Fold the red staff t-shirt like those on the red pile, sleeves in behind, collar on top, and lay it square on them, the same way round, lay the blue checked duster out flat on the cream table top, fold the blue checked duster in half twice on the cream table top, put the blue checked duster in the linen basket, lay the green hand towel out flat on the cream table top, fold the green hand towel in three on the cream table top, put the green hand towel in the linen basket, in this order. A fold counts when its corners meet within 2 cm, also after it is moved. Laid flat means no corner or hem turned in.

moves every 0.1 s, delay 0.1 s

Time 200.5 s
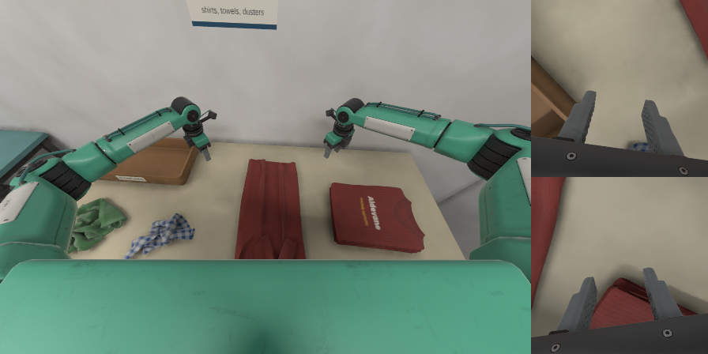C555 R573648388501600502582498557050e631569314 L439643382501600500562499421050e378588309 E500555

R477507513498482500500 L514508514500512501500
R477508512499482500500e474505517 L519509515500513500500
R476508511500482500500e474505516 L524510516500514500500
R476508510501482500500e474504516 L530512517501514500500
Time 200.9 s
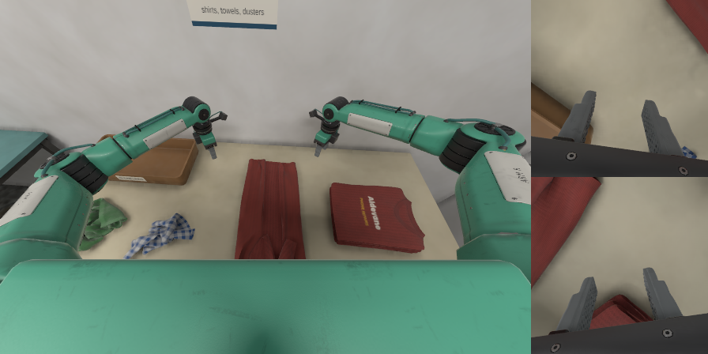C555 R563651394500600499564501577050e621571321 L446647388500600499546499411050e386589315 E500555

R476510509501481500500e473507515 L534513518501514500500
R476510510501481500500 L536514518500514500500
R475510509500482500500 L537513518500514500500
R475510509500482500500 L538514518501514500500
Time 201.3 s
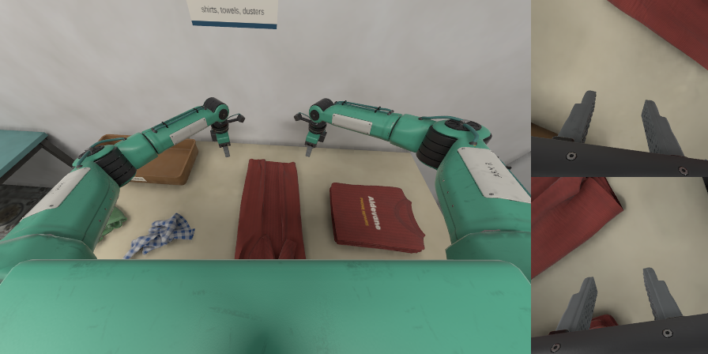C555 R553656398500600500540500592050e610573327 L461653397500600499526499403050e400591323 E500555

R475510508500482500500 L537514518501514500500
R476510508501483500500 L535513517501513500500
R478508507501484500500 L531511515501512500500
R483506505500487500500 L525509512501510500500
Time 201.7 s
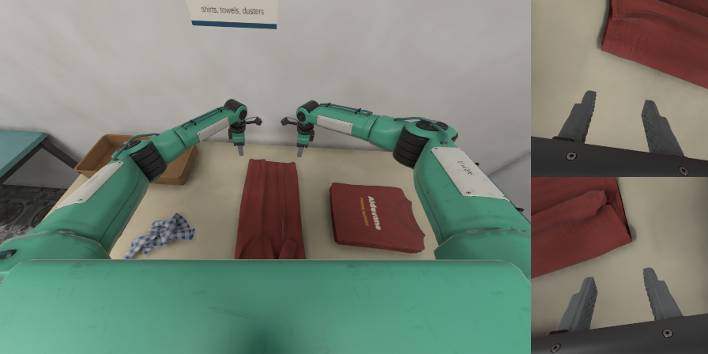C555 R542661402500600500515500599050e599577331 L476660405500600500506500400050e419592329 E500555

R488504504500491500500 L518506508500507500500
R493502501 L510503504
R498499499501499500500 L503500500501501500500
hold
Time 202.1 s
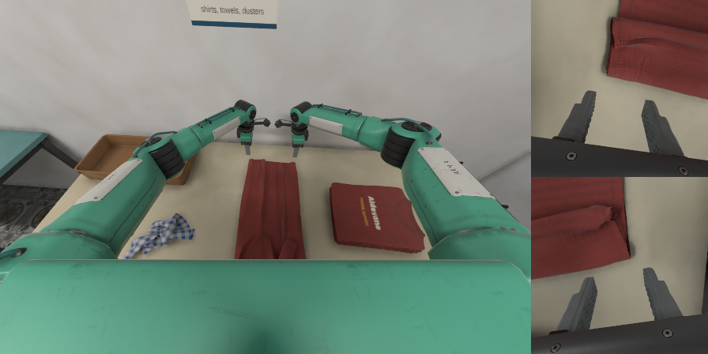C555 R537662404500600500504500600050e592579332 L483663408500600499497499400050e432592331 E500555

hold
R499500499
R500504499e493504502 L499504499e505501502
R500512499e494512502 L499511499e505509502
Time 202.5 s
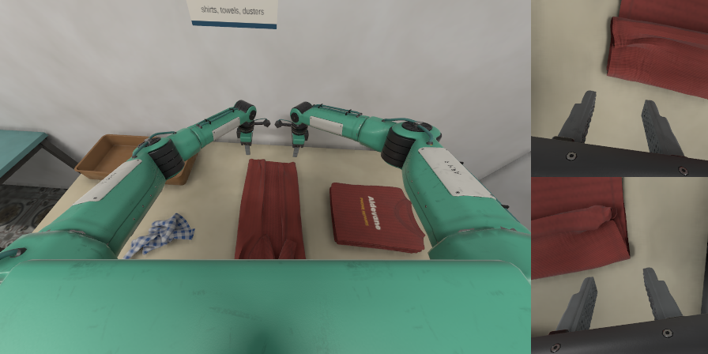C555 R537663404500600500504500600050e593579332 L483662408500600500497500400050e431592331 E500555

R500519499e494521501 L499519499e506518501
R500524498e493525501 L500524499e508522500
R500521499e494523501 L500521499e507520500
R500519498e494521501 L500518498e506519501
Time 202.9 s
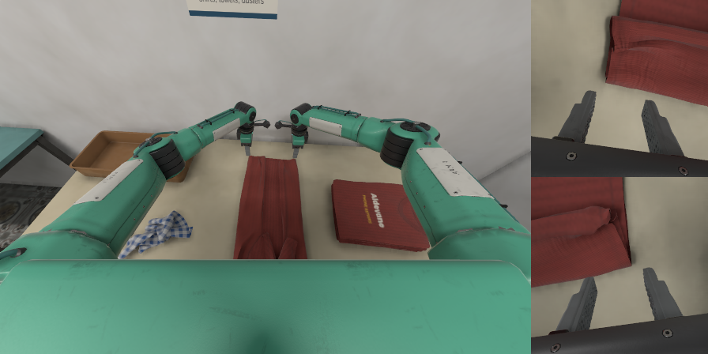C555 R538664404500600500504500600050e592578332 L483664408500600500497500400050e432591331 E500555

R499516498e495520501 L500516498e505518501
R499517498e495521501 L500517498e505519501
R500514499e496520501 L499514499e504518501
R500507499e497513501 L499507499e503512501
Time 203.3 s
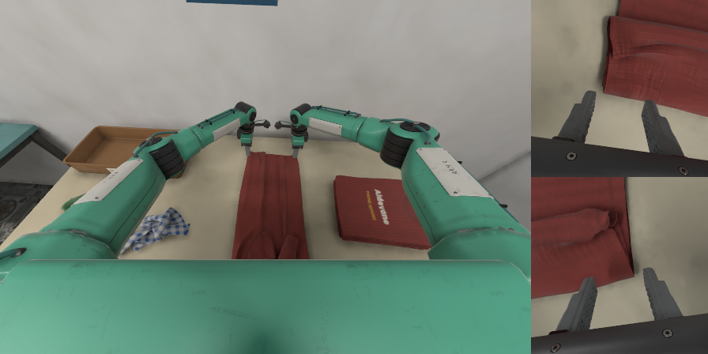C555 R537664404500600500504500600050e592578333 L483664408500600500497500400050e432590332 E500555

Le504504502
hold
hold
hold
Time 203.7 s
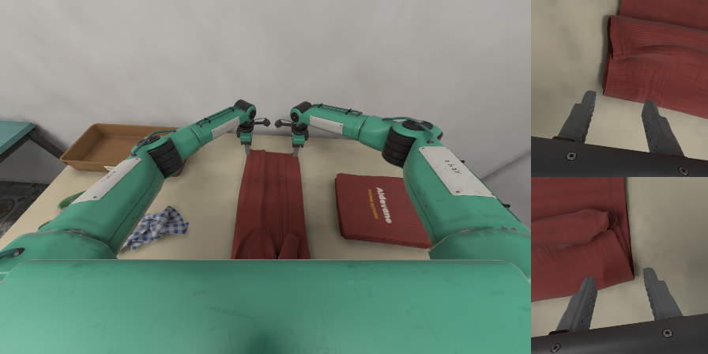C555 R537662404500600500504500600050e593578333 L483662409500600500497500400050e431591332 E500555

R500503498498500500500 L501503499498501500500
R500506497495501500500 L503506499495501500500
R500510497493502500500 L505508499493502500500
R500512496492502500500 L505510500492502500500
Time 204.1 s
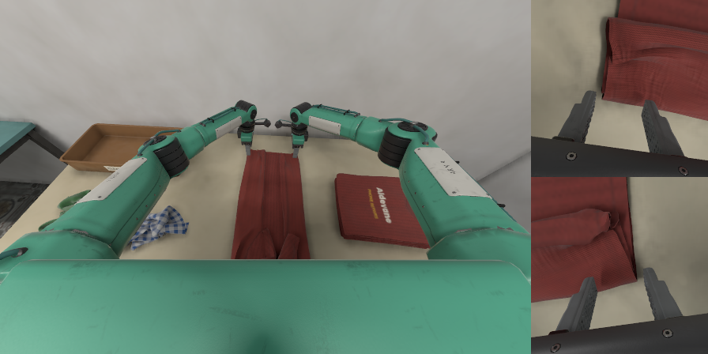C555 R538664403500600495505505600050e591579333 L484664409500600495496495400050e435591332 E500555

R500512496494501500500 L504512499494502500500
R500512497497501500500 L503512497497501500500
R499510498 L500509496
R499506499 L498505496
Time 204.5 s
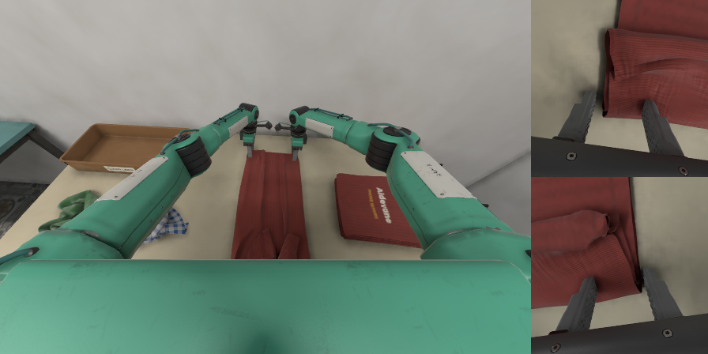C555 R537669402499599488506512599050e584584333 L485669409500599488493488401050e451589332 E500555

R500502499500500500500 L498503496
hold
R500501499
hold
R500501499500500500497 L498503496499500500497
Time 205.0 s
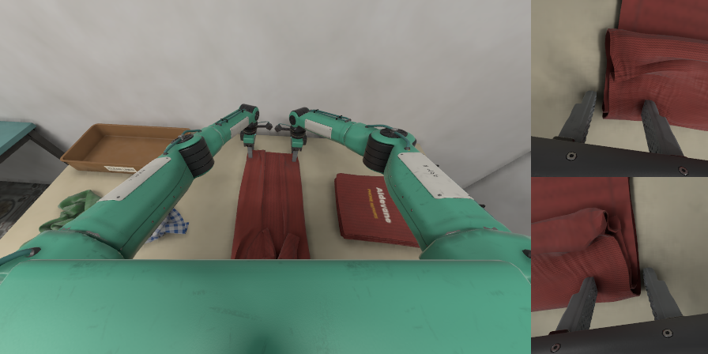C555 R537671403499599488507512599050e583585334 L485670410500599488493488401049e453589333 E500555

hold
R500501499500500500497 L498503495499500501497
L498503495499500500497
R500501498499500500497 L498503494499500500500
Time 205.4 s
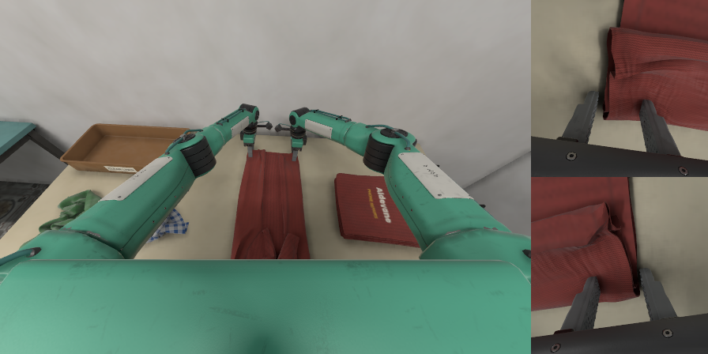C555 R537671403499599488507512599044e583585333 L485670411499599489493489401045e454589332 E500555

L498502493499500500497
R499501499500500499497
L498502494499500500497
R499500498500500500497
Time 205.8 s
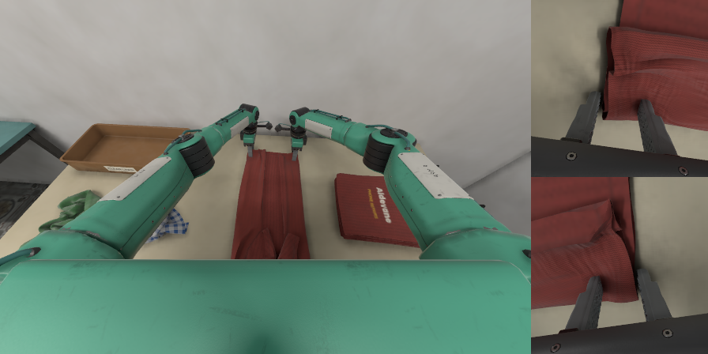C555 R538671403499599488507512599038e583585333 L485670410500599489493489401041e453589332 E500555

L498502494498500500497
R500500499500500500497
L498502493499500501497
R500500499500500500497
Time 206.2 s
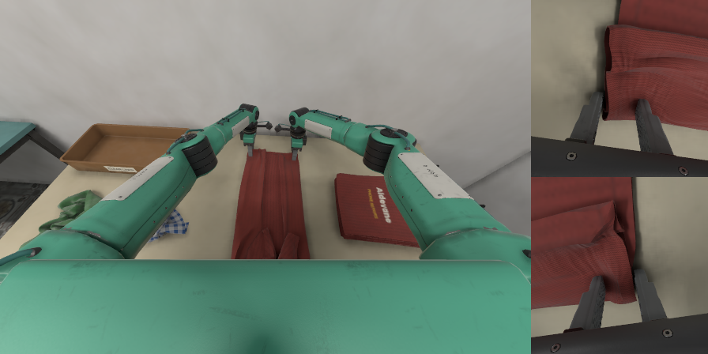C555 R537671403499599488507512599032e583585333 L485670411500599488493488401036e455589332 E500555

L498502494499500500497
R500500499500500500497
L498502494499500500497
R500500499500500500497
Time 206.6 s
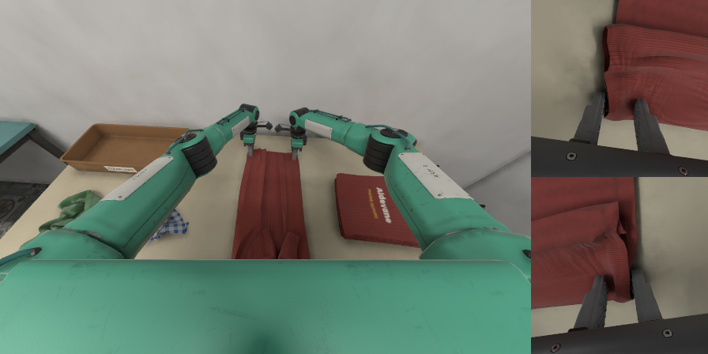C555 R537671403499599488507512599027e583585333 L485670411499599488493488401031e455589332 E500555

L498502494499500500497
R500500499500500500497
L498502494500500500497
R499500499500500499497
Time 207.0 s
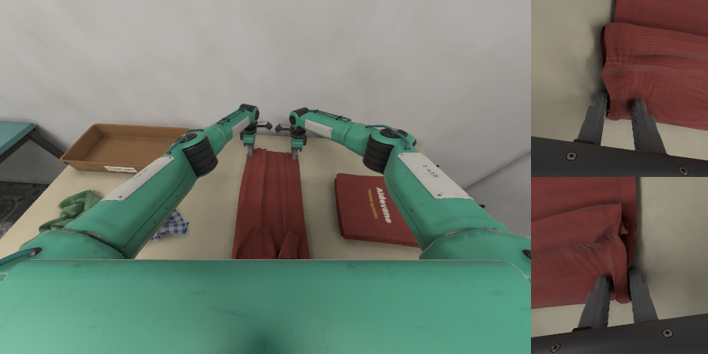C555 R537671403499599487507513599021e583585333 L485670411500599488493488401027e456589332 E500555

L498501494499500500497
R500500499501500500497
L499501495500500501497
R500500499500500500497
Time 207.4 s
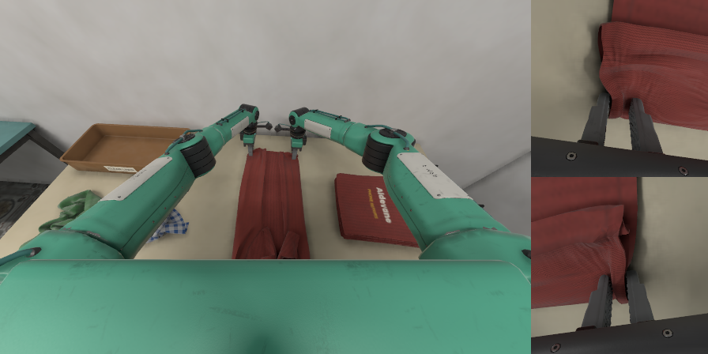C555 R537671403499599487506513599016e583585333 L485670410500599488493488401022e454589332 E500555

L498501496500500500497
R500500500501500500497
L499501497500499500497
R500501499500500499497
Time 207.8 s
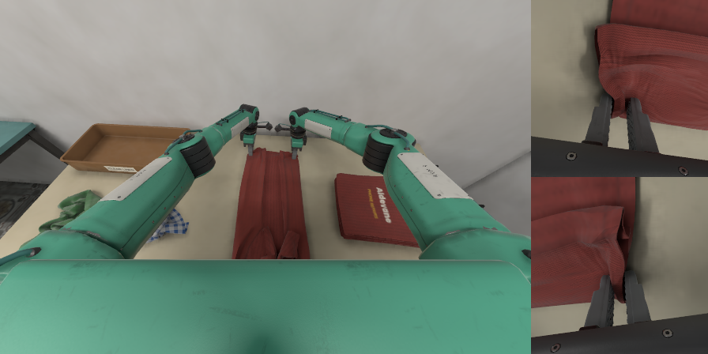C555 R537671403499599487506513599013e583585333 L485670410499599488493488401017e454589332 E500555

R500501499 L499502497500500500497
hold
L499501497501500500497
hold
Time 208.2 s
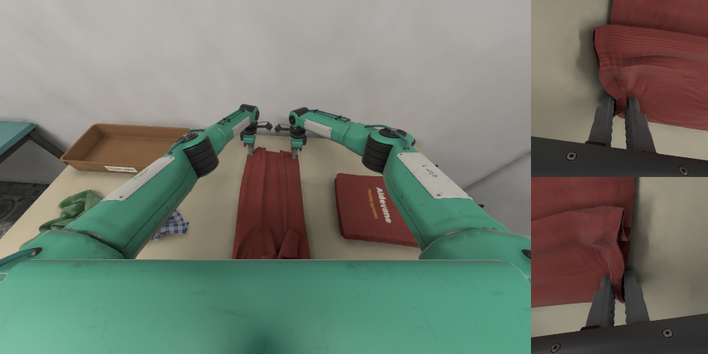C555 R537671403500599487506513599011e582585334 L485670410499599487493487401013e457589332 E500555

L498502497501500500497
hold
hold
hold
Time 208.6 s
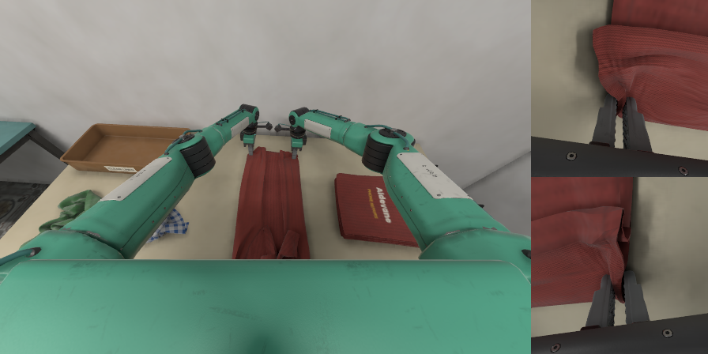C555 R537671403500599487506513599011e582585334 L485670410500599488493488401008e454589333 E500555

hold
R500495498502500500495 L498497497501500500500
R500489496503500500495 L498491495503499500500
R500483495504500500500 L498484492505499500495
R499477493506499500500e519484501 L498478490505499500500
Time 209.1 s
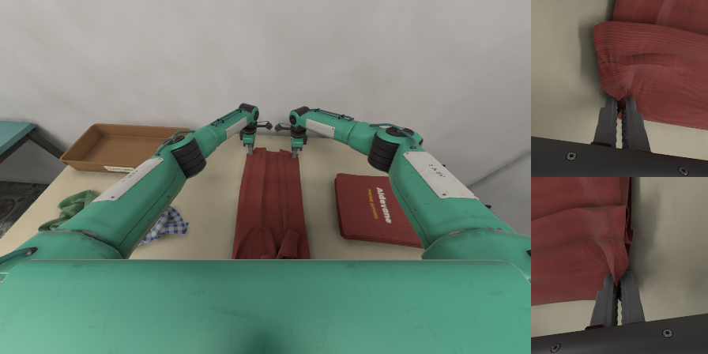C555 R537669401499599490506510599005e585584332 L485668408499600490494490401006e447591332 E500555

R499474491506499499500 L499475491505499499500
R500475491505499499490 L500476492505499499500
R500482494504500500500 L500481493504500500500
R500487496503500500500 L499487495503500500500e490494501
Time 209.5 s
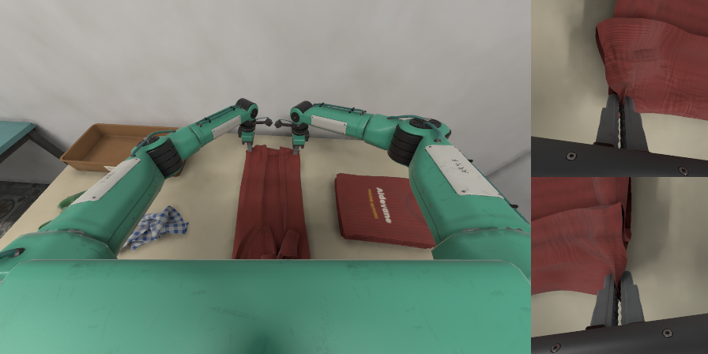C555 R537658399500600498505502600005e596576332 L485659405500600498495498400004e431591332 E500555

hold
R499497499 L499497499
R499499499
hold
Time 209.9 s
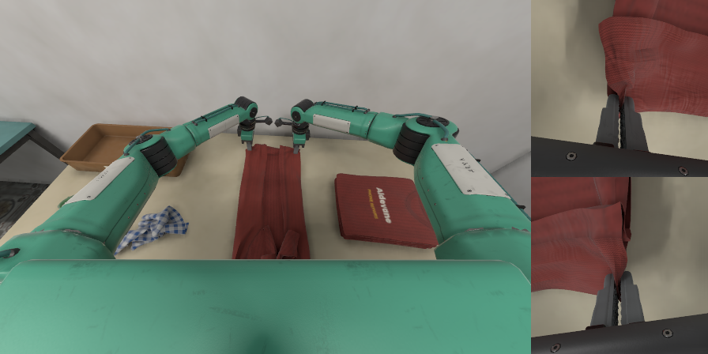C555 R537657398500600500505500600005e598575332 L485657405500600500495500400004e427589332 E500555

hold
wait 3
R500495495502500500500 L499495494503499500500
R499490490505499500500 L499490489505499500500
R498484484507499500500 L498484484507499499500
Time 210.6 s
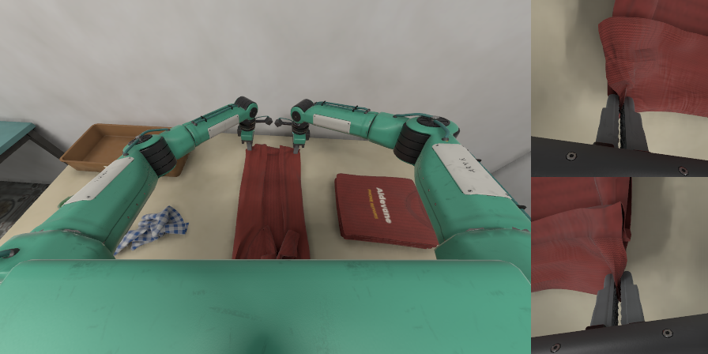C555 R537656397500600500505500600005e599574331 L485656404500600501495501400004e425590331 E500555

R498480480508499500500 L498481481508499499500
R498481479508499500500 L498481480508499500500
R498482479508499500500 L498482479508500500500
R499484478508500499500 L498484478508500500500
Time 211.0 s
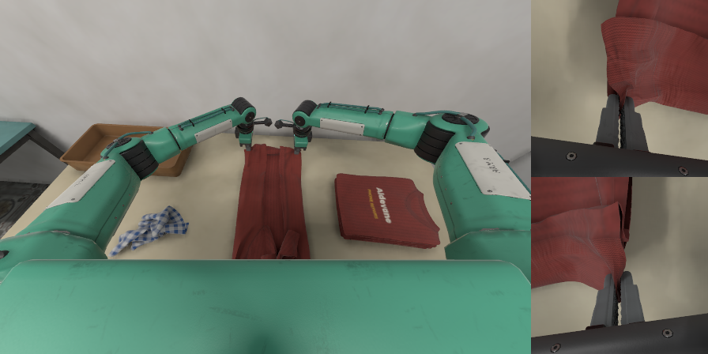C555 R537649390500599512503488599005e609570329 L484649397501599512497512401004e413589329 E500555

R498486476509500499500 L498486477508500499500
R498488476508500500500e513492494 L499488478508500499500
R499489478507500500500 L498489480507500500500
R499491483506500500500 L498491483506500500500
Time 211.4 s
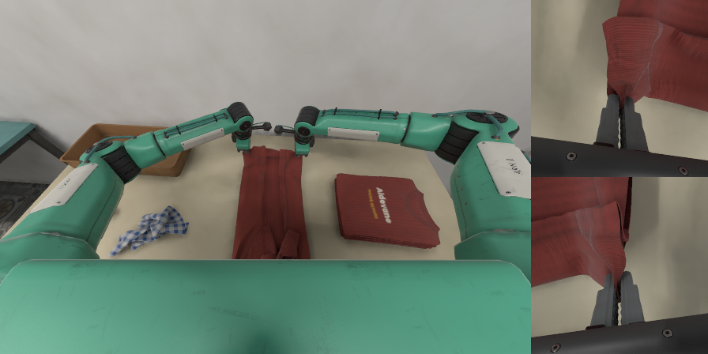C555 R536643381501597525503475597005e616566325 L483643387502597525497525403004e403589325 E500555

R499494488504500500500 L499493488504500500500
R499497493 L500497493502500500500
R500498497
hold
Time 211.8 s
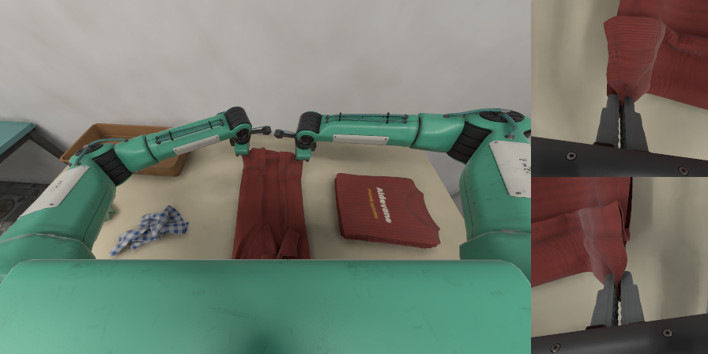C555 R536640376501595530503470595005e619565324 L483640382501595531497531405004e399589324 E500555

hold
hold
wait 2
R501500499
R501500499501500499500
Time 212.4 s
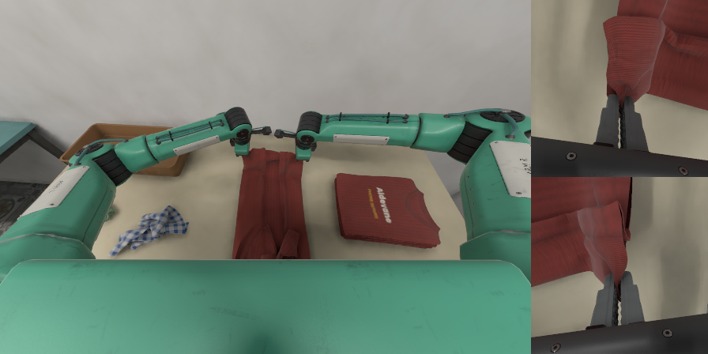C555 R536640376501595530503470595005e619564323 L483640382501595530497530405004e399589323 E500555

hold
hold
hold
B498500500
B490500500
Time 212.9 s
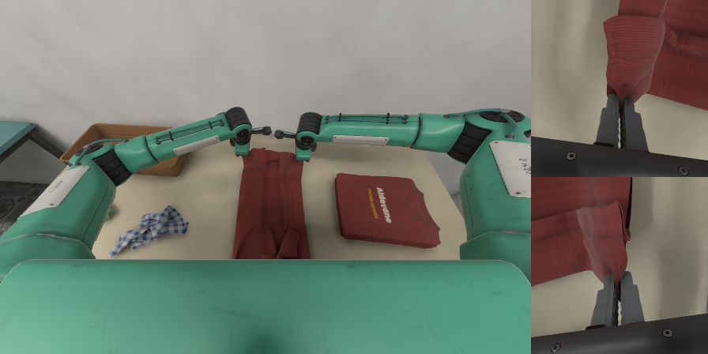C555 R536640376502595531503469595005e619565324 L483640382501595530497530405004e399589323 E500555

B479500500
B467500500
B457500500
B449500499
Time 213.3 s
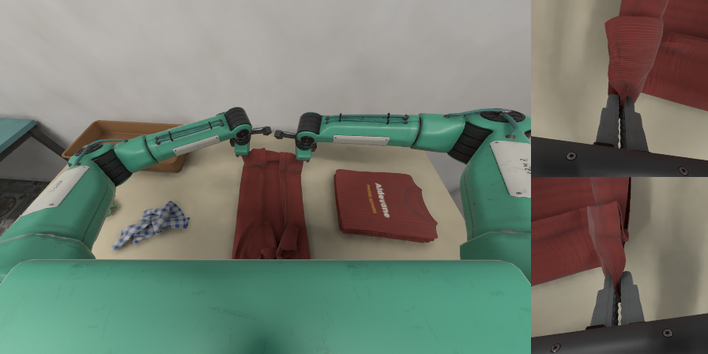C555 R536640374502595530503470595005e619564322 L483640381502595530497530405004e399589322 E500555

B442500499
B437500500
B434500500
B433500499
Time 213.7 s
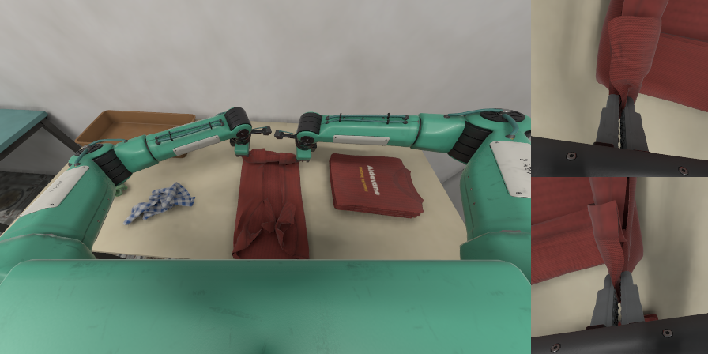C555 R536640375502595531503469595005e619564323 L483640382501595530497530405004e399589323 E500555

B434500499
L500499500 B437500500
B442500500
B449500500
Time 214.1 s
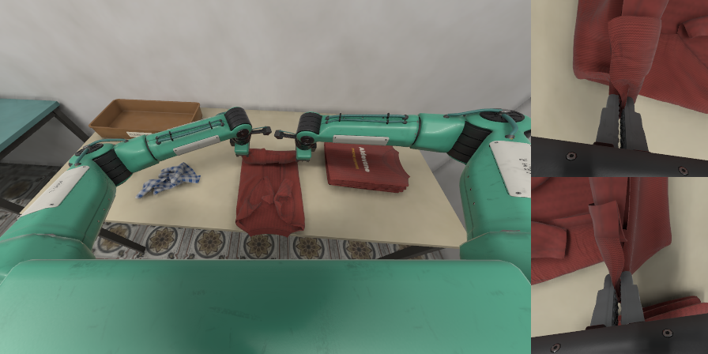C555 R536640376502595531503469595005e619565324 L483640382501595531497531405004e399589324 E500555

B457500500
B466500500
B477500499
B488500499
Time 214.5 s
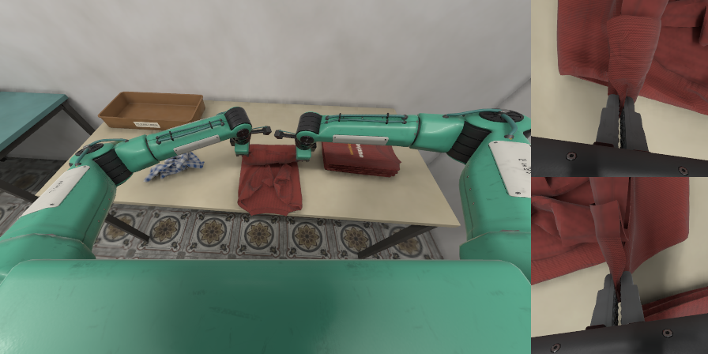C554 R536640376502595531503469595005e619565325 L483640383501595531497531405004e399589325 E500555

hold
hold
hold
hold
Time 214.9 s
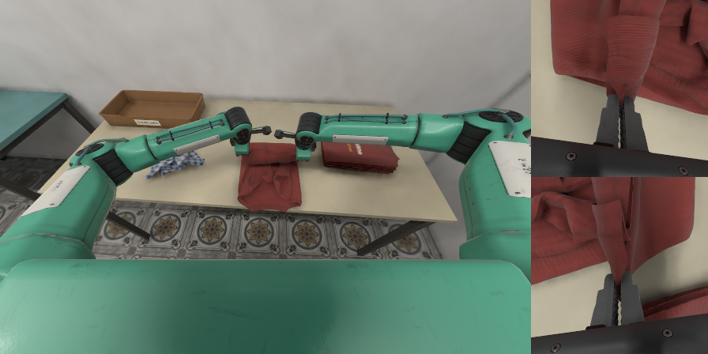C555 R536640376502595531503469595005e619565324 L483640383501595530497530405004e399589323 E500555

hold
R500501493503500500500 L499500493503500500500
R499504489505500500500 L499504489505500500500
R498506484508501500500 L498507483508500500500
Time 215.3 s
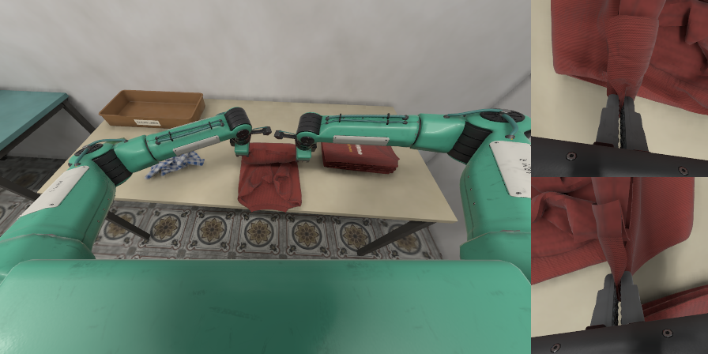C555 R536640375502595532503468595005e619565323 L483640381502595532497532405004e398589323 E500555

R498506480510501499500 L497507479510501500500
R498507477511500499500 L497506476511501500500
R499507477511500500500 L497507476511500500500
R499508479511501500500 L498508477511500500500
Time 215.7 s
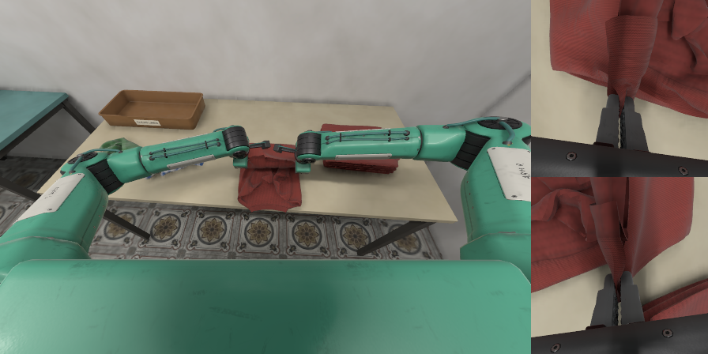C555 R535643367502589545503455589005e622568321 L482643373502590544496544410004e393593318 E500555

R499510480510501499500 L498510479510501500500
R498512481509501499500 L499513480509501500500
R498515482508501500500e496515499 L498515480508501499500
R499516483508500500500 L498516481508501499500
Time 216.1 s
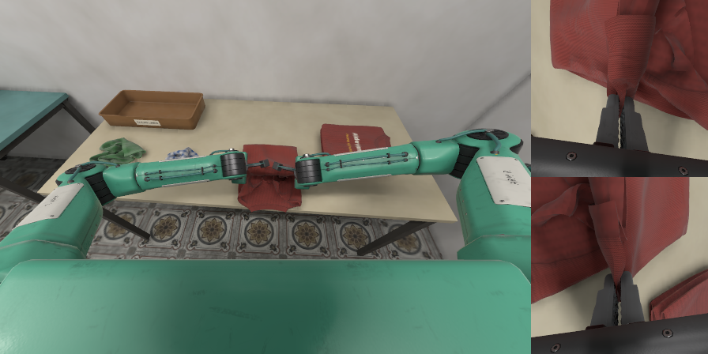C555 R535648359503582557504443582005e622575320 L481648364503582557496557418004e389598313 E500555

R499516483508500499500 L498516481508501500500
R499515483508501499500 L499515482508500500500
R498513485507501500500 L499513484507500500500
R499511488506500500500 L499511487506501500500
